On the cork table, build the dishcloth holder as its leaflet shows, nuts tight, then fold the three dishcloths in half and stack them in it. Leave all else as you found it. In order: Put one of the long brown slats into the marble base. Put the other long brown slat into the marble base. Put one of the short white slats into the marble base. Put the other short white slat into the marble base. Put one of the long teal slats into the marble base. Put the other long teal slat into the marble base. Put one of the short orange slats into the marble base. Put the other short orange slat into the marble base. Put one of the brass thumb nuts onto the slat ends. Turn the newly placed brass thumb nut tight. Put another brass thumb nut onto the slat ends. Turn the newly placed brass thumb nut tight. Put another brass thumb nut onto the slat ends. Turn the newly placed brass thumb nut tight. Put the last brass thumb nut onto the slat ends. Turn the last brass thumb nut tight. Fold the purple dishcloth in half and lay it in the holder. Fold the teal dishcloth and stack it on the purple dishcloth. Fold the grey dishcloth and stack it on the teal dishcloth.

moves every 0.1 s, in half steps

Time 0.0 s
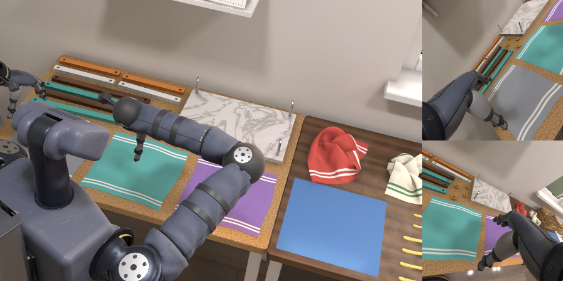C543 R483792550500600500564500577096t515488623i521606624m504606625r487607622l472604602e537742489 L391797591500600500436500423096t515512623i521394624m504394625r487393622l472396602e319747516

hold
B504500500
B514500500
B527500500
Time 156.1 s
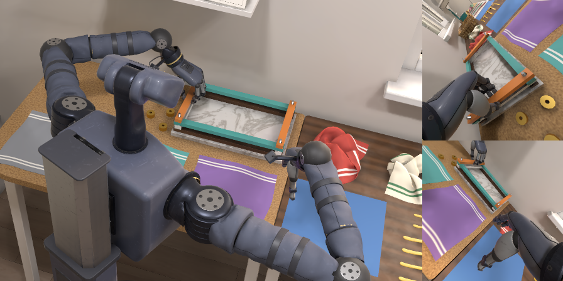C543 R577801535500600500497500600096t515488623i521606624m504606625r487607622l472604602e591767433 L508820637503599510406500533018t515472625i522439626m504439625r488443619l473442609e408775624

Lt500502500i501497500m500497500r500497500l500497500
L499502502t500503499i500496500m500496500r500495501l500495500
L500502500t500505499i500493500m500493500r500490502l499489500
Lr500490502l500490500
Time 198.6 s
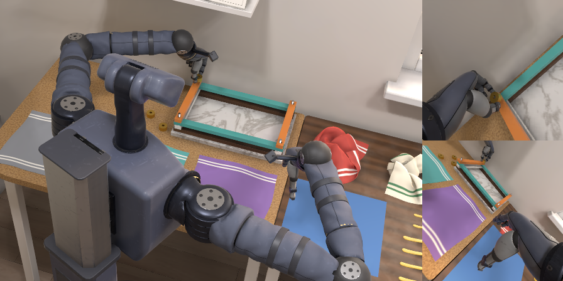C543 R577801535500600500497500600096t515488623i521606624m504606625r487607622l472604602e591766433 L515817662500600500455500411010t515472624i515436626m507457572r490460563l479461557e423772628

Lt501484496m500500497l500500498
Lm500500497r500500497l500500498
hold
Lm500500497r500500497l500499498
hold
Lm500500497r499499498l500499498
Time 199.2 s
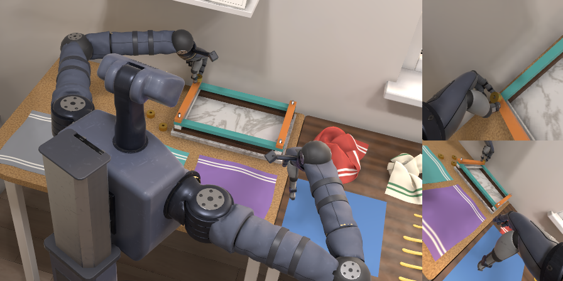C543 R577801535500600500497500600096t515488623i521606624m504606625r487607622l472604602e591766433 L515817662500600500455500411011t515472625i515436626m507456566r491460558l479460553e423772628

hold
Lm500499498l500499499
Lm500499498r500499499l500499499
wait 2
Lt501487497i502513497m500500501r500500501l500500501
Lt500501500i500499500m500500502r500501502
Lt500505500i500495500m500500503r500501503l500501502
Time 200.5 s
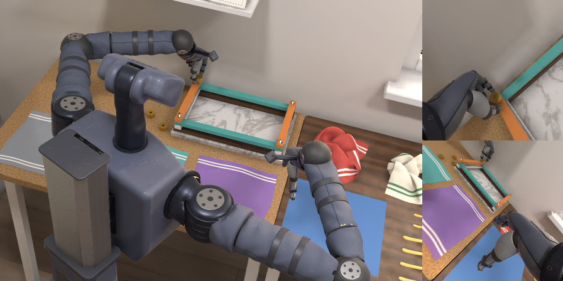C543 R577801535500600500497500600096t515488623i521606624m504606625r487607622l472604602e591766433 L515817662500600500455500411018t515477625i515431626m507456568r490460561l478460555e423772628

Lt501488498i501512498r500500501
Lt501481496i502518496m500500501r500500501
Lt498483496i503518495
Lt497483496m500500501
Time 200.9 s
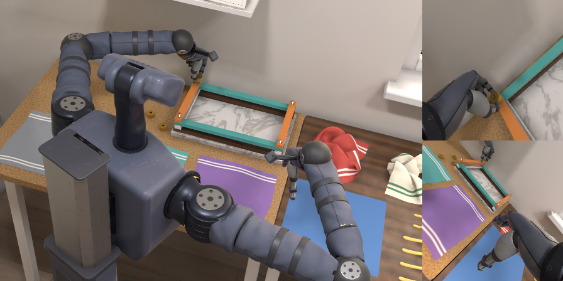C543 R577801535500600500497500600096t515488623i521606624m504606625r487607622l472604602e591766433 L515817662500600500455500411011t514472624i515436626m507456569r490460562l478460556e423772628

Li504518495r500500501
Lt498483496l501500501
Lt499482496i504518494m500500501
Lt499481496i503519494
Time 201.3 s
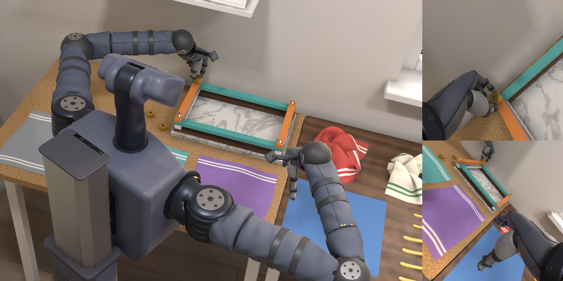C543 R577801535500600500497500600096t515488623i521606624m504606625r487607622l472604602e591766433 L515817662500600500455500411009t509470624i520437626m507456570r490460563l479460557e423772628

Lt500480496i503519494
Lt502480497
Li499519494
Lt497498500i503503500
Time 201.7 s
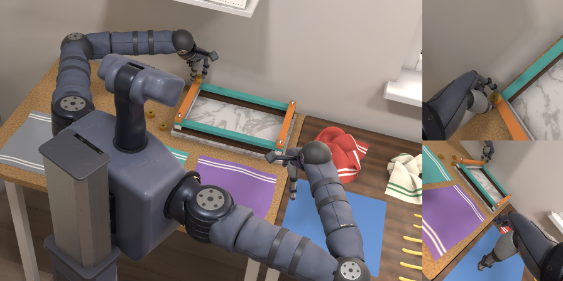C543 R577801535500600500497500600096t515488623i521606624m504606625r487607622l472604602e591766433 L515817662500600500455500411002t503465625i528440626m507456570r490460563l479460557e423772628

Lt496501500i504501500
Lt495503500i504499500
Lt498504500i501497499
Lt504507500i495494500
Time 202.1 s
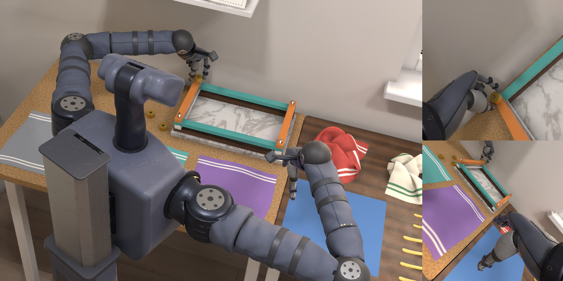C543 R577801535500600500497500600096t515488623i521606624m504606625r487607622l472604602e591766433 L515817662500600500455500411006t499469625i531439626m507456570r490460563l479460557e423772628

Lt512508500i489492500
Lt515507500i486494500
Lt512502500i489499500
L500500500t507493499i495508499
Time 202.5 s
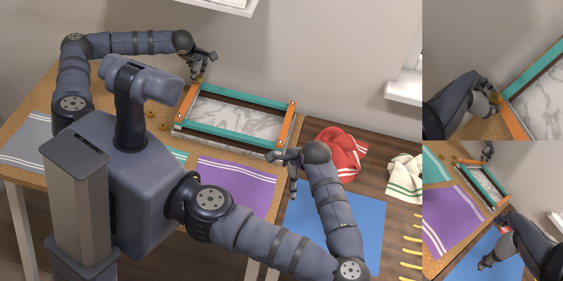C543 R577801535500600500497500600096t515488623i521606624m504606625r487607622l472604602e591766433 L515817662500600500455500411016t514475625i516432626m507456570r490460563l479460557e423772628

Lt503485497i500516497
Lt502482496i502518495
Lt497484496i502518495
Lt497484496i503517495
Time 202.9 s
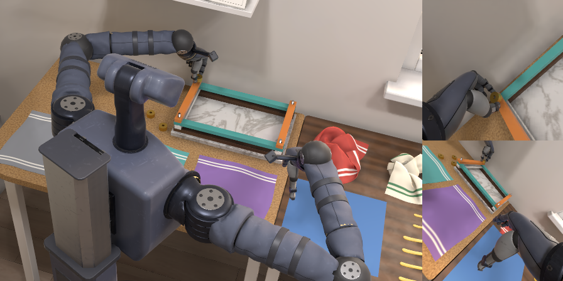C543 R577801535500600500497500600096t515488623i521606624m504606625r487607622l472604602e591766433 L515817662500600500455500411010t514471625i515436626m507456570r490460563l479460557e423772628

Lt497483495i504518494
Lt498482496
Lt499481496i503519494
Lt500481496i502519494
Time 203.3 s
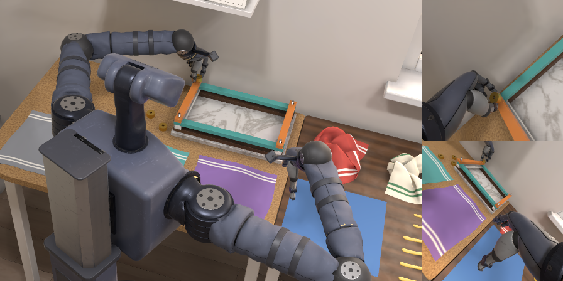C543 R577801535500600500497500600096t515488623i521606624m504606625r487607622l472604602e591766433 L515817662500600500455500411008t508470625i521437626m507456570r490460563l479460557e423772628

Lt501480496i502519494
Lt502480497
Li497519494
Lt496500500i502502500
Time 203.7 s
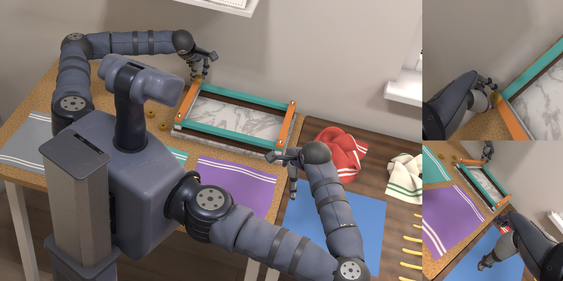C543 R577801535500600500497500600096t515488623i521606624m504606625r487607622l472604602e591766433 L515817662500600500455500411002t502465625i528440626m507456570r490460563l479460557e423772628

Lt495503500i504499500
Lt496504500
Lt501506500i498496499
Lt509508500i491493500
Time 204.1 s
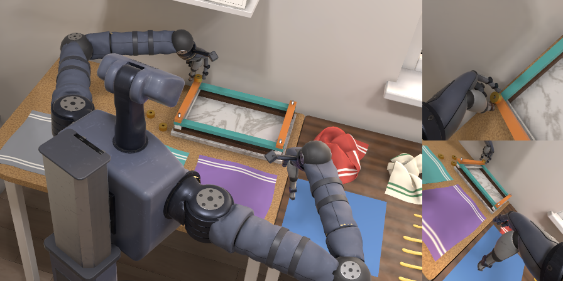C543 R577801535500600500497500600096t515488623i521606624m504606625r487607622l472604602e591766433 L515817662500600500455500411008t499470625i530438626m507456570r490460563l479460557e423772628

Lt515508500i486493500
Lt514504500i487496500
Lt509497499i493504499
Lt504488497i498512497
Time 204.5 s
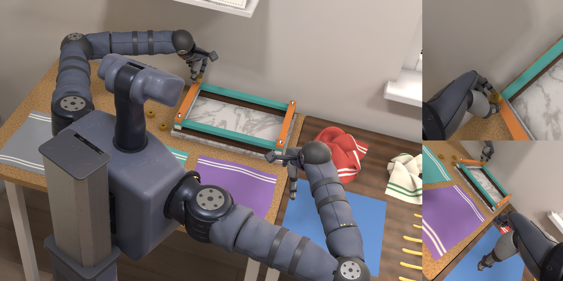C543 R577801535500600500497500600096t515488623i521606624m504606625r487607622l472604602e591766433 L515817662500600500455500411014t515474625i516434626m507456570r490460563l479460557e423772628

Lt502482496i501518496
Lt498483496i503518495
hold
Lt498483496i504518495
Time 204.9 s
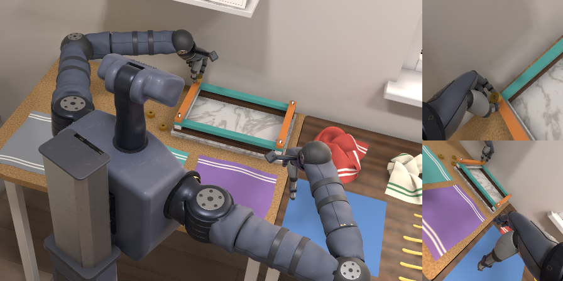C543 R577801535500600500497500600096t515488623i521606624m504606625r487607622l472604602e591766433 L515817662500600500455500411010t513471624i517436626m507456570r490460563l479460557e423772628

Lt498483496i503518494
Lt498482496i503519494
Lt499481496i503519494
Lt500480496i502520494
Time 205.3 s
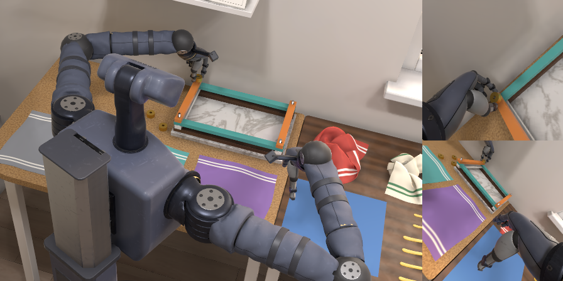C543 R577801535500600500497500600096t515488623i521606624m504606625r487607622l472604602e591766433 L515817662500600500455500411007t507469625i524437626m507456570r490460563l479460557e423772628

Lt502480497
Li497519494
Lt497499500i502503499
Lt495501500i503501500
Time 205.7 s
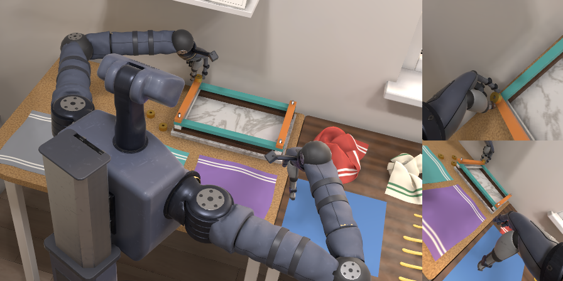C543 R577801535500600500497500600096t515488623i521606624m504606625r487607622l472604602e591766433 L515817662500600500455500411003t501466625i529440626m507456570r490460563l479460557e423772628

Lt495503500i503500500
Lt499504500i500497500
Lt506507500i494494500
L500500500t513508500i488493500
